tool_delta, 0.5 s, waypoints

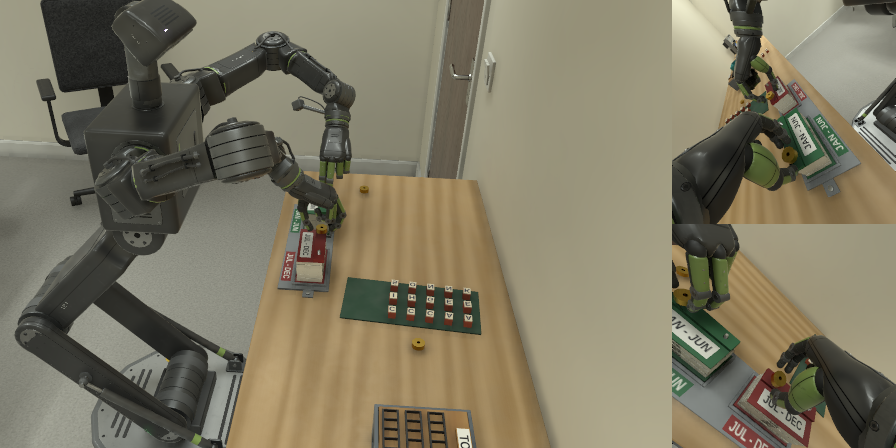R -8 782 1184, 7 100 1, 99 -7 11, 33, tips 15 23 124, 24 70 125, 6 70 125, -10 40 65, -22 40 58. L 4 783 1377, -1 100 -7, 5 7 100, 34, tips 15 -22 124, 23 -71 125, 6 -71 125, -10 -40 65, -22 -39 58. Base. Camera 880, 2 55 84, 100 -3 0

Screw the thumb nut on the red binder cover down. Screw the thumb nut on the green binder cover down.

R499501499500506422500t500500500i500501500m500501500r500500501l501499502 L501499499501494423499t500500500i500500501m500499500r500500500l500500501 B500500500
